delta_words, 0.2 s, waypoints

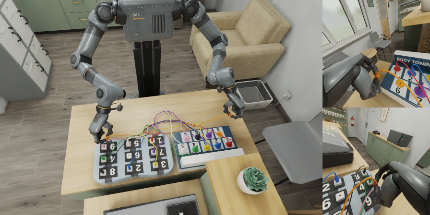R -240 779 320, 23 93 -30, -69 -6 -72, 1, tips 16 34 107, 25 56 109, 6 45 63, -14 43 56. L 389 788 461, -14 92 -36, -86 7 51, 1, tips 17 -33 107, 25 -56 109, 6 -45 63, -14 -43 56. Base. Camera 945, 2 84 54, 100 -3 0

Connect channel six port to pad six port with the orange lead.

R right 39 down 1 near 11 tipnear 4 cw 4 tipright 12 close 1t504517491i499483488m500499500r500499500 L left 9 near 15 tipnear 7 ccw 5 tipleft 11 close 1t502493497i500507496m500500500r500500500 B500500500
